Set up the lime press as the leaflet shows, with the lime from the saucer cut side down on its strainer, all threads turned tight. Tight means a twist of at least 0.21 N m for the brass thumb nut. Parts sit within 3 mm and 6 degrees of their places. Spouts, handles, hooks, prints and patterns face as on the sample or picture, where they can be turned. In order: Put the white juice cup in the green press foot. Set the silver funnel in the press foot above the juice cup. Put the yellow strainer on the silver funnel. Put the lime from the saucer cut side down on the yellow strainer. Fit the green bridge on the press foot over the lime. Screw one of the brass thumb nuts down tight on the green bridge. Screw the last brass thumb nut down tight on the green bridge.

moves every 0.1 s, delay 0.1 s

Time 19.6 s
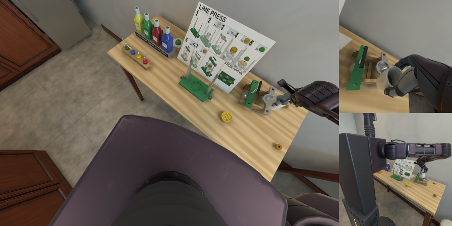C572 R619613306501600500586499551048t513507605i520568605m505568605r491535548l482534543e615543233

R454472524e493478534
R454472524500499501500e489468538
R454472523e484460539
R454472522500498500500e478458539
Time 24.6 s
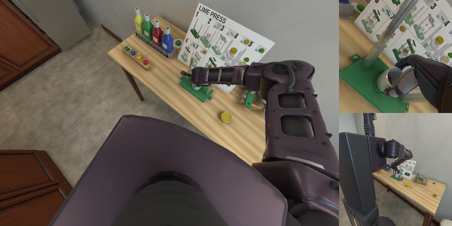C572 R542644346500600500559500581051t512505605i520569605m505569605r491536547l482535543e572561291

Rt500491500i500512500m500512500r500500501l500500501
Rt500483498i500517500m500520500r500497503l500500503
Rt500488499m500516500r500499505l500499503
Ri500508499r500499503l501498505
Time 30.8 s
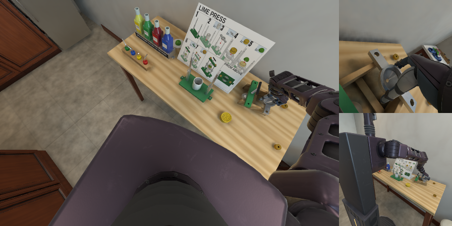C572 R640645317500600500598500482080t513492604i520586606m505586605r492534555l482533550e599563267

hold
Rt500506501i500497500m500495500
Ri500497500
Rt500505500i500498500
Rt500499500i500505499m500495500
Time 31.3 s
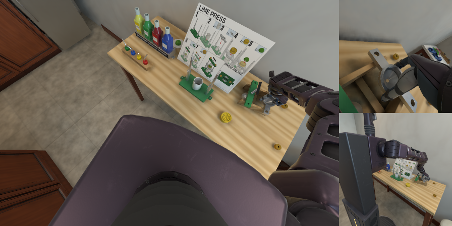C572 R640644317500600500598500482073t513496605i520582606m505582605r492534555l482533550e599563267

Rm500495500
Rm500495500
Rt500502500i500503499m500499500
Rt500514502i500496501m500495500r500500499l500500499
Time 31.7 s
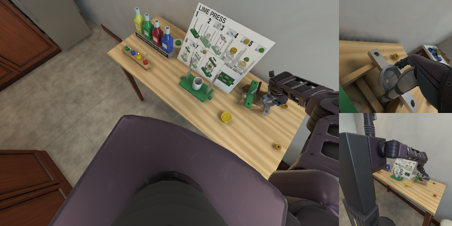C572 R640644317500600500598500482075t513494605i520585606m505578605r492534555l482533550e599563267

Rt500526501i499490502m500489499r500500497l501500498
Rt501533500i499487502m500484498
R499497500m500483498l501500498
R499494500500500499500t501531499i499489502r500500498l501500498
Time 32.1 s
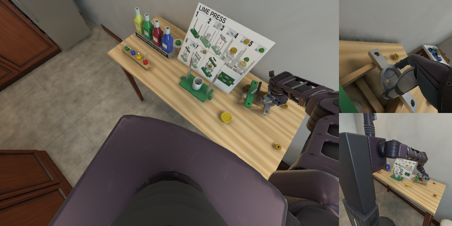C572 R640644317500600500598500482068t513498605i520581607m505578606r492533553l482533548e599562267

R497486500r500500498
R495476501r500500498l500500498
R490467502500497500500
R482462504500494500500r500500498l500500498
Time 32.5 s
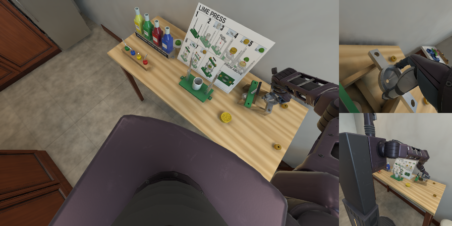C572 R638636318501600500599499484068t513499605i520580607m505578606r492533551l482533546e602556265

R473461507500489500500
R465462510500484500500
R460466511500482501500r500501498l500501499
R457471512500481501500
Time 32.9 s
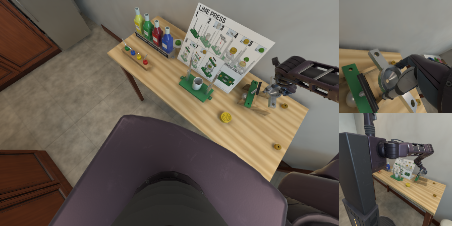C572 R625621321501600500600499504068t513499605i520580607m505578606r492533549l482533544e605544261

R455475513500480500500
R454478513499480500500
R453479513499480500500t500531499r499501499l500501499
R452480513500481500500e494484507
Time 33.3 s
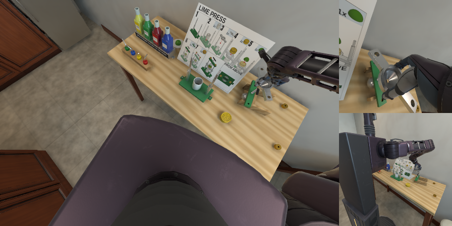C572 R607611327501600500595499532068t513499605i520580607m505578606r492534548l482534544e604537262

R452480513500481501500e492485510
R452481513500480501500e491487511
R453481513500480500500e490487511
R453481513500480500500e488487513
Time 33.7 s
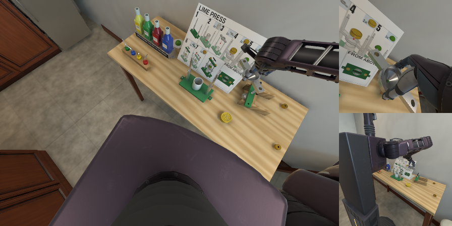C572 R587604332501600500582499558068t512499605i520580607m505578606r491535547l482535543e601531266

R453480513500481500500
R452480514500481500500
R452482513500480500500
R452483513500480501500
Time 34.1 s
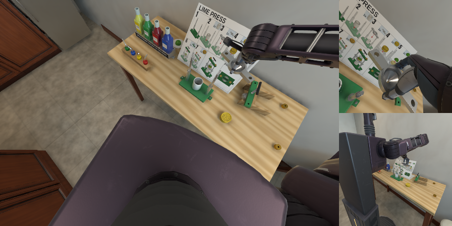C572 R568596338501600500562499579068t512499605i520580607m505578606r491535547l482535543e595526272

R452484513500482501500
R451487514500485500500
R454494513500490500500
R462504510500495500500
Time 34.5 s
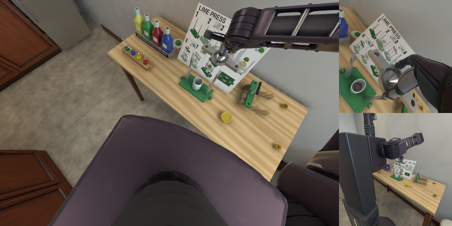C572 R548591344501600500543500590068t512499605i520580607m505578606r491535547l482535543e586524280

R475510507500498500500
R487512503
R496510500
R499506499
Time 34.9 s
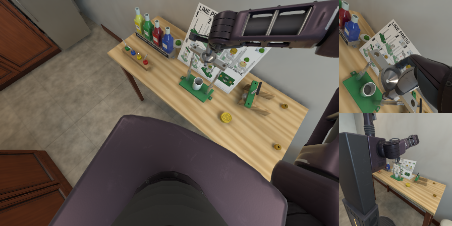C572 R542596346501600500542500591068t512499605i520580607m505578606r491535547l482535543e581527285

hold
Rt502531499i499491501r500501500
hold
hold
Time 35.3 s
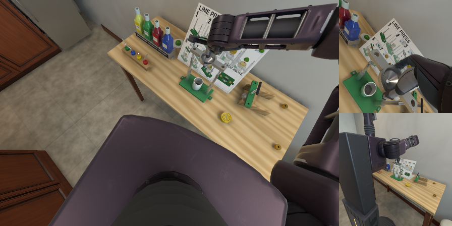C572 R542597346501600500542500591068t512498605i520581607m505578606r491535547l482535543e581528285

R499504499501500500500
R499510499
R499514499e498506503
R499514499
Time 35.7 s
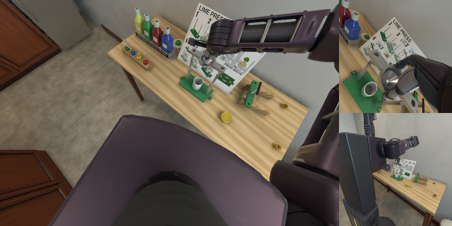C572 R542600346500600501542499591068t513498605i520581607m505578606r491536547l482535543e581530285

R499514499
R499513499
R499510499
R498507499
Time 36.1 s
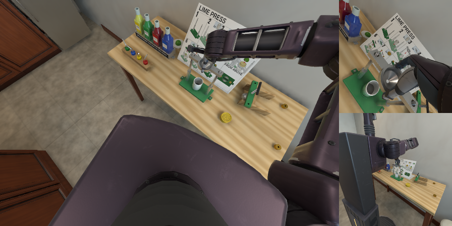C572 R542606346501600501542499591068t513498605i520581607m505578606r491536547l482535543e581533286

R498504499
hold
hold
hold
R499501500
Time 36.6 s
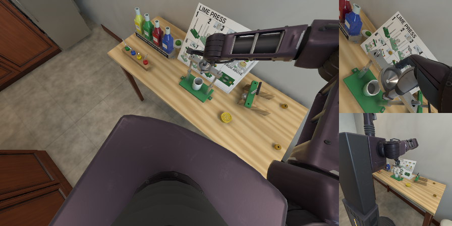C572 R542608346500600501542499591068t513498605i520581607m505578606r491536547l482535543e581534287

R499505500
R499512499
R499518499
R499525499
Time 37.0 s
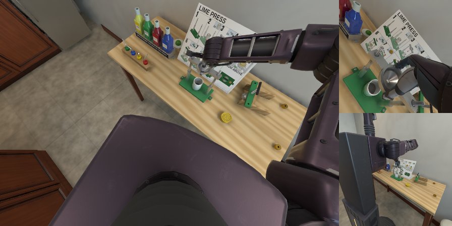C572 R542612346500600501542499591068t513498605i520581607m505578606r491536547l482535543e580538287

R499529500
R498529500
R498526499e498523501
R499520499e502522498
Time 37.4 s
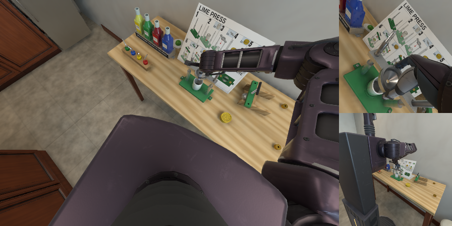C572 R542625346501600500542499591068t512498605i520581607m505578606r491536547l482535543e579547288

R499514499e500519499
R499510499
R499506499
R499503499
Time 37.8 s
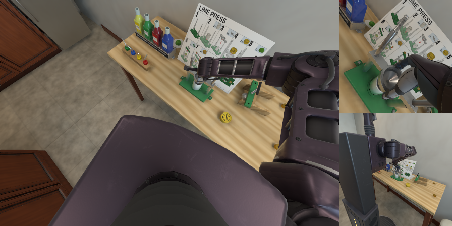C572 R542630346501600501542499591068t513498605i520580607m505578606r491536547l482535543e579552288

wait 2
Rt501515501i499496501m500491500
Rt499500500i500501500m500499500
R499499500t500498500i500502500m500502500
Rt500497500m500503500
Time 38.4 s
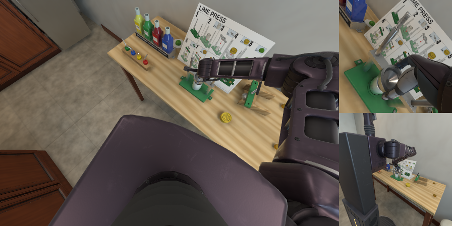C572 R542630346500600501542499591072t513496605i520582607m505579606r491536547l482535543e579552288

hold
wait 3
Ri500502500
hold
R499498499
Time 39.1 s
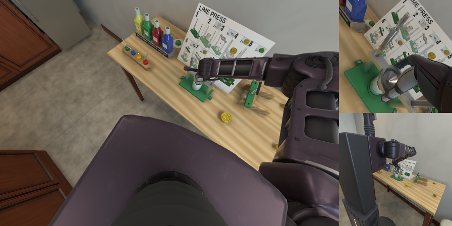C572 R542630346500600501542499591075t513494605i520582606m505581606r491536547l482535543e579552288

R499495499i500499500
R499488499t500499500m500505500r500500501l500500501
R499480499t500498500i500501500m500506500r500500503l501498502
R501471497i500504499r500499503l501498503
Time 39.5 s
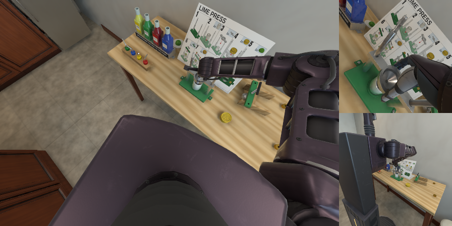C572 R542626346500600501542499591076t513494605i520582606m505584606r491536548l482535543e580549288

R504463493t500498499i500504499m500502499r500498505l501498503
R508458487r500500503l500499505
R514456480r500500503
R519460472i500502499r500500502
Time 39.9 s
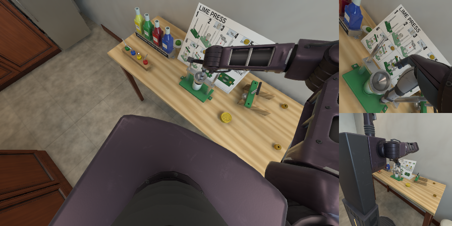C572 R545611342501600501542499591080t513492604i520585606m505587605r491534552l482532548e587537283

R523467466
R527474462r500500502
R530481459
R531489457499498500500r500500501
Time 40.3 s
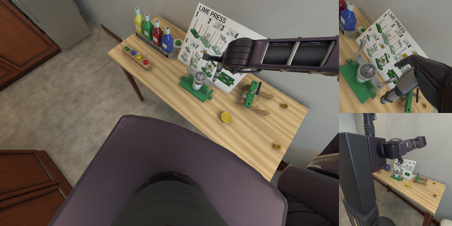C572 R555598328500600501542499591080t513492604i520583606m505587605r492534555l482532550e600529267

R531496456499495500500
R530505457499493500500e528504443
R528515460500491500500
R525527464499490500500e520528444
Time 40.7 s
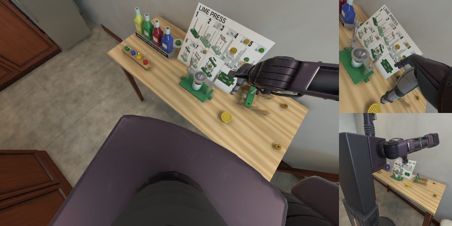C572 R568598310500600501535499594080t513492604i519583606m505587605r492534555l482532550e611531245

R521537470499489500500e514538450
R516544477500489500500e508540460
R512549483500490500500e502536471
R509551488500490499500e500533481
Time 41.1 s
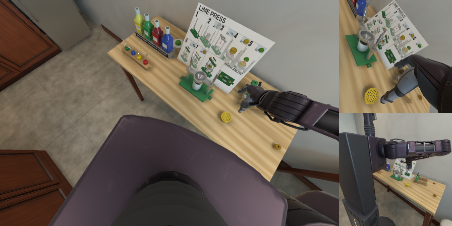C572 R577613299500600501519499598080t513492604i519583606m505587605r492534555l482532550e615546228

R506552492500490499500e498530491
R503549495500491500500e497529495
R501543497500493500500e496526499
R501535498500496500500e495524499
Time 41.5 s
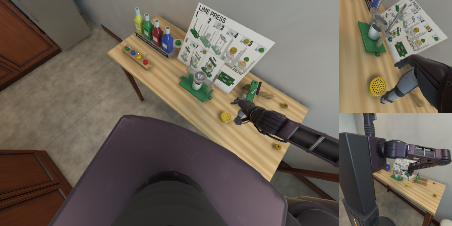C572 R580635295500600500506500600080t513492604i519584606m505587605r492534555l482532550e614559225

R500527499500498500500e494525495
R499519500e495521493
R499511500e496514494
R499505500e498507496
